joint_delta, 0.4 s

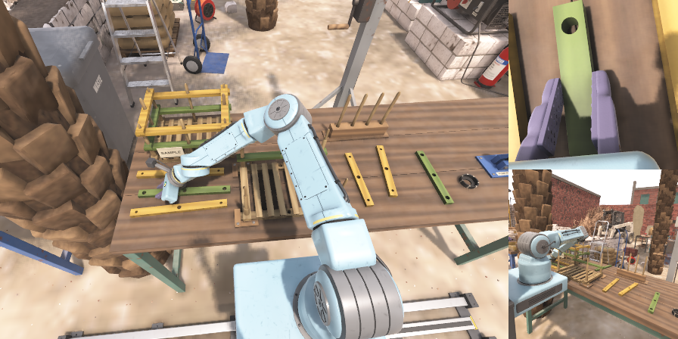R joints -2 82 55 96 -123 8 -141, 489 461 18, 2 76 -65, 100 -3 0, 25. Torso joints 579. Base. Head -6 54. Camera 12 177 756, 58 -6 -81, -10 -100 0

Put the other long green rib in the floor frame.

R509437497540532487520492 B500500500
